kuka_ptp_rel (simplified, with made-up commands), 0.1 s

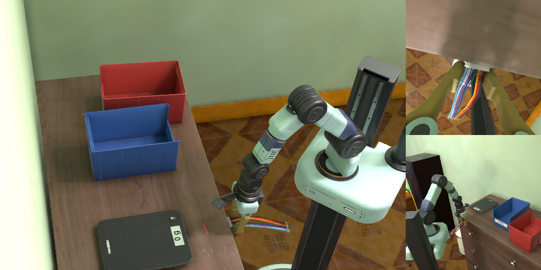R joints 35 35 122 -3 18 13, 284 -162 938, 8 -8 -99, -71 -70 0, 27. Torso joints 810. Camera 1314 227 2385, -62 -31 -72, -51 85 7

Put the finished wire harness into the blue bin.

PTP_REL {A1 -0.38, A2 0.00, A3 0.88, A4 -3.45, A5 -2.30, A6 3.53}
GRIP(0.1)
